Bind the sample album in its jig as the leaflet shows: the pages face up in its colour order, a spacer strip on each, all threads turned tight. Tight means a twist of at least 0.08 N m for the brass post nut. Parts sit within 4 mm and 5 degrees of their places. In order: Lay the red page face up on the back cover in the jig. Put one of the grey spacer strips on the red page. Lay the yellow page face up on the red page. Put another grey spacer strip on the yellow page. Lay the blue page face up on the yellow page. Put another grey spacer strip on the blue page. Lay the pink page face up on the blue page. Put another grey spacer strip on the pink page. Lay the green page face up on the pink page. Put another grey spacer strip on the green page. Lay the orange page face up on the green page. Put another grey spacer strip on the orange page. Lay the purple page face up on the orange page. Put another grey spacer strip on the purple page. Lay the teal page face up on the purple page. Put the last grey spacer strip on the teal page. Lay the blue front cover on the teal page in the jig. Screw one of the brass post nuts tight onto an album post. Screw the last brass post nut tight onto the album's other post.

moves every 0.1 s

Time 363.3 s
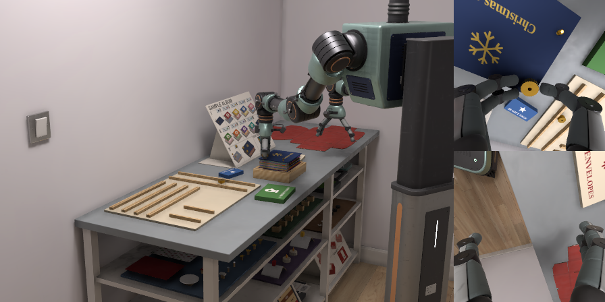C515 R619656877503600502426501567126t500414639i512585640m488585640e654596804 L538664825500600500502500400030t500524630i512477631m488477630e565598750

L500499499501443500500
L500499498500443500500
L500498498500442500500
L500498498501443500500
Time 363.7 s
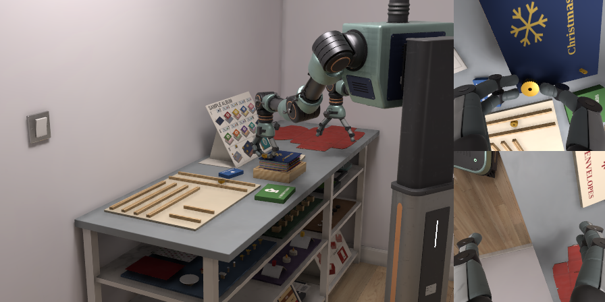C515 R619656877503600502426501567126t500414639i512585640m488585640e654596804 L537664825499600500574500433030t500524630i512477631m488477630e565598750

L501499498501442500500
L501499498500444500500
L501499499500444500500
L500499499501442500500
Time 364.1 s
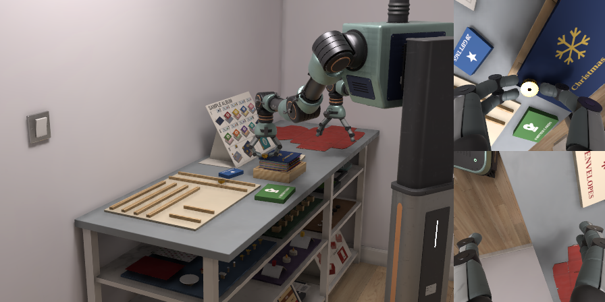C515 R619656877503600502426501567126t500414639i512585640m488585640e654596804 L538664825499600500600501509030t500524630i512477631m488477630e565598750

L500499499501443500500
L500499498500443500500
L500498498500443500500
L500499498501443500500
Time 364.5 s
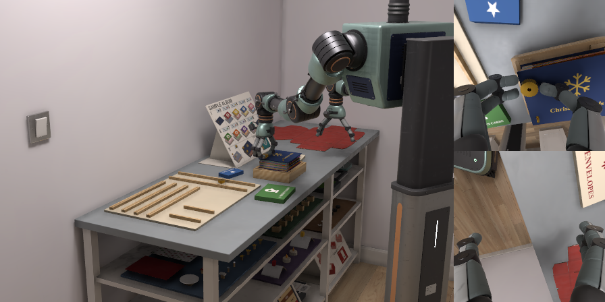C515 R619656877503600502426501567126t500414639i512585640m488585640e654596804 L537664825499600500562501579030t500524630i512477631m488477630e565598750

L500499499501443500500
L501499499500442500500
L501498499500446500500
L501499498500466500500
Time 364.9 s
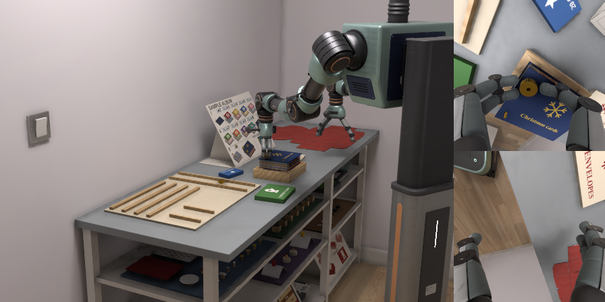C515 R619656877503600502426501567126t500414639i512585640m488585640e654596804 L538664825499600500496500600030t500524630i512477631m488477630e565598750

hold
hold
hold
L500498498501503500500t500495500i500505500m500505500
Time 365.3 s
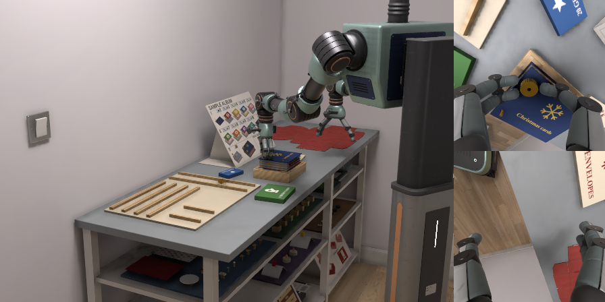C515 R619656877503600502426501567126t500414639i512585640m488585640e654596804 L538664825499600500485500599029t500524630i512477631m488478630e565598750

L500498498501506500500
L501499497500508500500i500505500
L501499498500513500500t500502499i500505499m500505500
L501499498500529500500t500502499i500505499m500505500
